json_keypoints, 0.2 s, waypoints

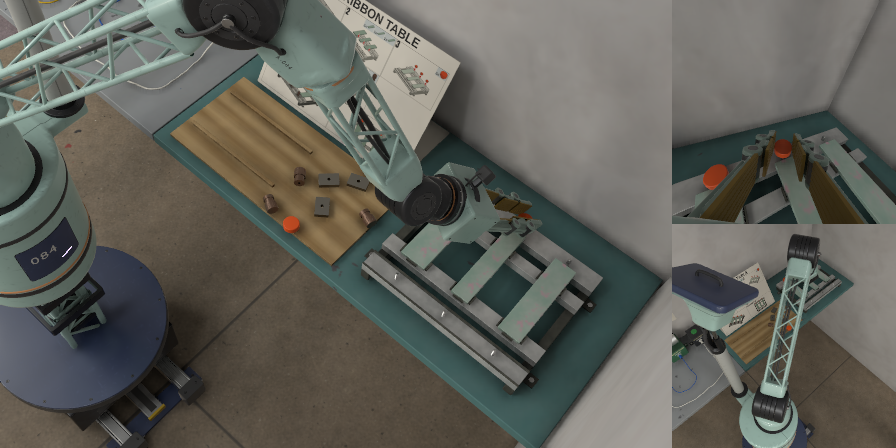R 834 652 105, 41 69 -59, 86 -50 1, 32. Base. Camera 1019 -207 1349, -31 41 -86, 75 66 5
{"arm": {"points": [784.8, 568.6, 175.9, 811.5, 665.1, 104.7, 856.7, 638.8, 105.2]}, "base": [0.0, 0.0, 0.000]}

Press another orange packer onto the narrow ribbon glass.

{"arm": {"points": [784.9, 568.8, 170.4, 816.8, 662.2, 99.2, 851.5, 642.0, 99.6]}, "base": [-0.6, 0.0, 0.000]}
